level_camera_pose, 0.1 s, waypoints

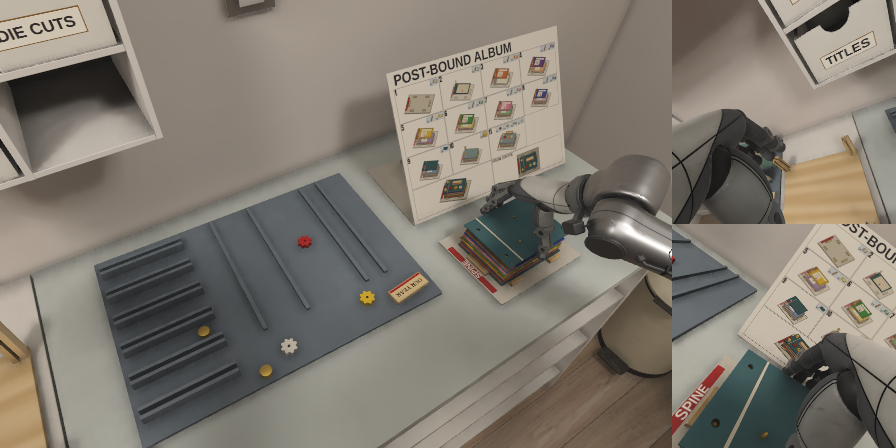R 323 628 559, -9 99 5, -51 -9 85, 104, tips 8 -16 130, 25 112 135, 7 112 135, -11 113 131. L -395 307 127, 0 100 0, 81 0 -59, 104, tips 9 10 133, 25 -112 135, 7 -113 135, -11 -113 131. Base. Camera 1473, 0 74 67, 100 0 0
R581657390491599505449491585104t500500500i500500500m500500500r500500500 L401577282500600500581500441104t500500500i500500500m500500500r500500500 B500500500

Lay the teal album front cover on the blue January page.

R581658390491599505449491586096t497506501i499493502m500495500r500498501
